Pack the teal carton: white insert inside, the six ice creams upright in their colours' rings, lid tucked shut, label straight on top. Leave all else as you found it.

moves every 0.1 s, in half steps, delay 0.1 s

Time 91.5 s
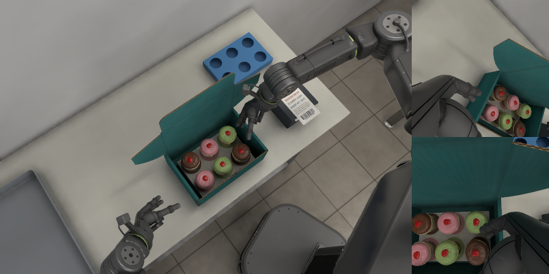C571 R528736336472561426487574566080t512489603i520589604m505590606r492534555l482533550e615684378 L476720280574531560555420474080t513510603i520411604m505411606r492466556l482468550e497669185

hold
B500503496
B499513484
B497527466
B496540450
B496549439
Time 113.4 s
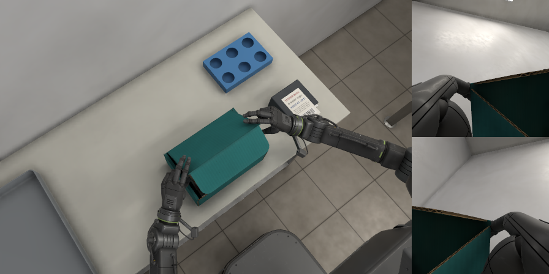C571 R533739340405533498467406514078t514494603i519581607m505588605r492534555l482533550e646733306 L487739306531534589503593464080t513508602i520411605m505411605r492466556l482467550e482731188

Ri501500499 Lt502498501
Ri501502500
Ri500501500 Li499500500
Lt500498500
Ri500499500 Lt502499500
Lt502499500
Lt501499500i500501500
Lt500498500
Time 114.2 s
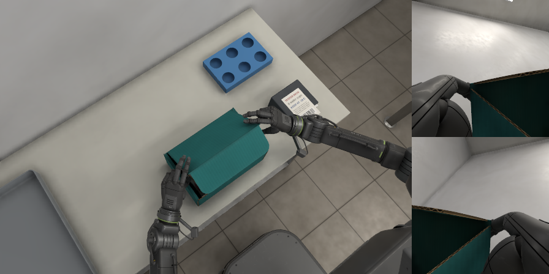C571 R533739340405533498467406514078t514494603i519581606m505588605r492534555l482533550e646733306 L487739306531533589503593464080t515507603i520411604m505411605r492466556l482467550e482731188

Lt502499501
hold
Lt502498501i501497499
Rt501500500 Lt500498500
R501498497t501504501i500498501m500496500 Lt502497500i501498499m500502500
R503498498499496491500t501502500m500498500 L502498496491504501500t500496501
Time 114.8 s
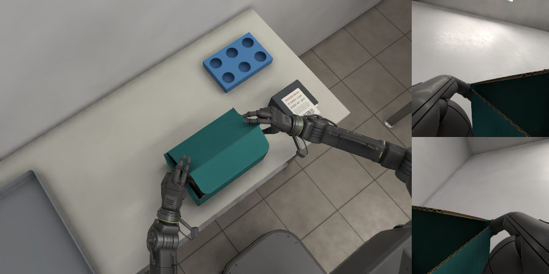C571 R533739340405533498467406514078t514494603i519581606m505588605r492534555l482533550e646733306 L487739306531534589503593464080t515508603i520413605m505411605r492466556l482467550e482731188

R509496496496492476500t501504501i501497501m500497500 L501496490476508504500t500495502
R512496497495486465500 L500494486466512506500t499494503i500499500m500501500
R516496494494484456500t500504502i501501500 L499494484457514507500t500488503i500503501m500505501r499500498l500500499
R517496496493484454500t499502502i500505499m500497500 L499494481454516507500t501474501i499510502m500512500l500500498
R518496495490484453500t500500501i500502498m500498500 L497494481453516505500t503459496i499519503m500520500r500500497
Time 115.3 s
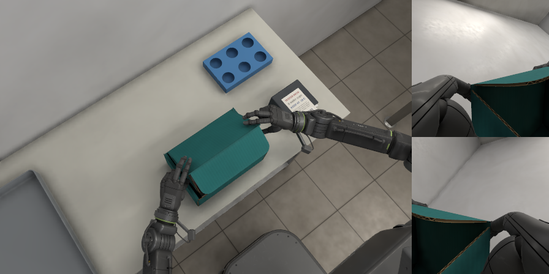C571 R534739339412547492452413514073t513497604i520580607m505585605r492534555l482533550e650725314 L487739305535547581498587450075t512502605i520415606m505414605r492466555l482467550e475723187

R518494495484488458500t500504501i500504499 L497494481455512497500t503461493i499519502m500518499l501500498
R517494496475494463500t500512501i500499500m500495500r500500499l500500499 L499494484458506487500t502480496i500510501m500508500r500500498
R514492496468498466500t500497499i500501499m500501500r500500501l500500501 L500494486458502477500t502498499i500505500m500499500
R511494495463502470500t500493499i500500499l500500501 L504494488459500472500t501512502i500503499m500499500r500500501l500500501
R510492493461502471500i500502499m500504500 L504494488460498469500t501524502i501498498m500496500
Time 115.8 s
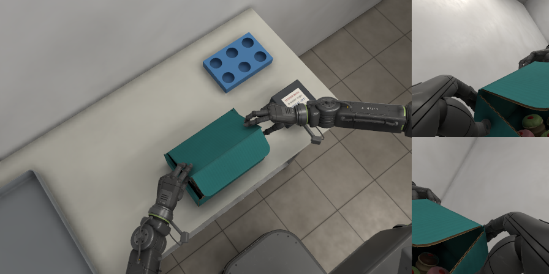C571 R537739338429567478429432519065t513503606i520582606m505581605r492534555l482533549e653706325 L487739301543568560496568426023t512467603i519428608m505433605r492466552l483467547e464704188

R510492493459502472500 L505494489460496469500i501504497m500499500r500500502
R508492494459502472500t500498499i500502500m500502500 L505494489461496471500t500518500i501500497m500496500r500500502l500500502
R508494494458504473500 L505492489461496471500t500507500i500503498m500499500
R508494494458504473500m500502500 L503492491461496471500t500507500i500497499m500494500
R507492496459506472500t500499500m500501500 L504492492462494468500t500503500i500499500m500498500
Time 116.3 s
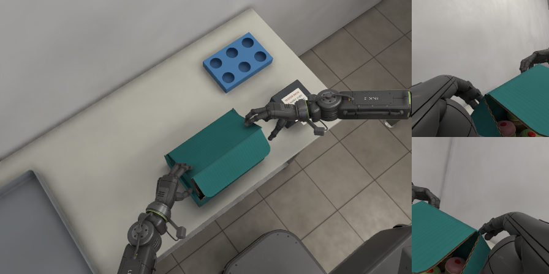C571 R539738336442571459419454536079t513494604i520586605m505585605r492534556l482533550e651692331 L488738299556571542510545411052t513492605i520428605m505428605r492466555l482467550e459690192

R505488497459508472500t500498500i500501500m500502500 L504490495462492468500t500506500i500494500m500493500
R502486499459510472500t500500501i500500501m500499500 L502488496461490471500t500504500i500496501m500497500
R502486499459512472500t500499500i500502500m500502500 L502488499461490471500t500506500i500494501m500492500
R499486498461512471500i499500500m500501500 L500486500461488471500t500506500i500495501m500496500
R500486500462512472500t500498499i500502499m500502500 L500488500462488472500t500506500i500495500m500491499
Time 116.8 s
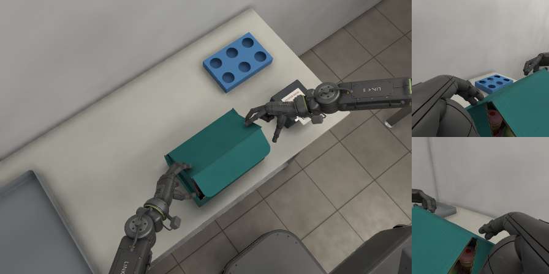C571 R540736335452566442415483550080t513492604i520587605m505586605r492534556l482533550e646680334 L489736298570566527522517404066t513499605i520421605m505419605r492466555l482467550e458678198

R500488500463512474500m500501500 L500488500463488474500t500508499i500492499m500488499
R502490499472508480500m500501500 L502490499472492480500m500491499
R502494499484506487500t500499500 L502492499m500499500
Rm499500500 Lm500504501
hold
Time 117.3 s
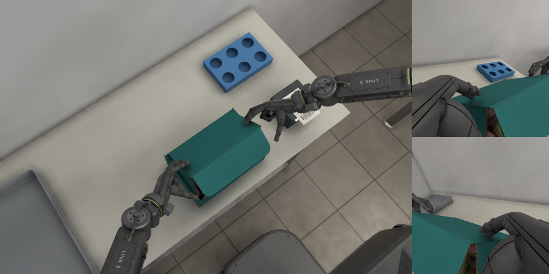C571 R540734335458559431418508557080t513490603i520589604m506590605r492534556l482533550e641670336 L489734298579559518529491405080t513509604i520411604m505407604r492466555l482467550e458668204

hold
Rm499499500 Lm500501500
R502500496500502500500 L503500498500496500500t500501500
R500500493499510498500m498499501 L512500497497484499500
R495502489499520498500m498498501 L521502498498470501500i500501500
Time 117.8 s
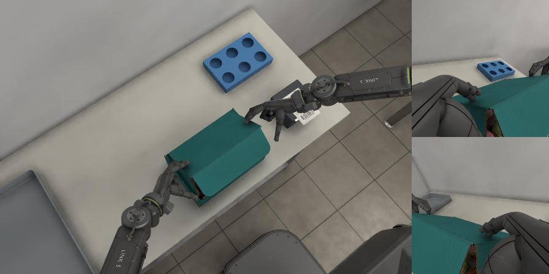C571 R540734335458559431419509558080t513490603i520589604m506590605r492534556l482533550e640669336 L489734298579559519530490405080t513510603i520411604m505411605r492466555l482467550e458667204

R490502482502532499500 L526502499499460503500t500499500
R487504477504540499500t500501500i500499500m499497500 L528502503501456504500m500502500
R486504476507544500500m499497500 L527504504502454506500
R486508476511542502500t500502501i500498501m499500500e507526500 L525508505507458510500t500497501i500504501e495550482
R490516478518532512500i500498501m500497500 L521516503516470516500t500492502i499506502m500504501l500500499
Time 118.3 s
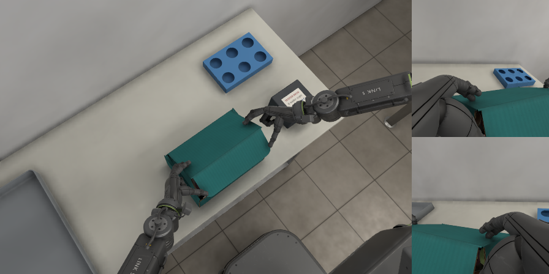C571 R537734332443561444435508575080t513491604i520588604m505588605r492534556l482533550e642669335 L494734299569561539555491417080t513510603i520412604m505411605r492466555l482467550e458668201

R497524481527520518500t500505501i500496501m501498500 L515522497526480521500t500491503i499506502r500500498l500500498e503606464
R504528488531510525500t500511502i500493501m501495501r500500499l500500499e542616479 L509528496533490524500i500504501m500504501e506612459
R506528494534506525500r500500498l500500498e540614473 L506528494534494525500
R505524497536504521500m500496501e534600472 L501526494531494528500i500502500m500503501
R503522501536506514500i500498500m500495500e519576478 L502522496523494530500t500498500m499503500
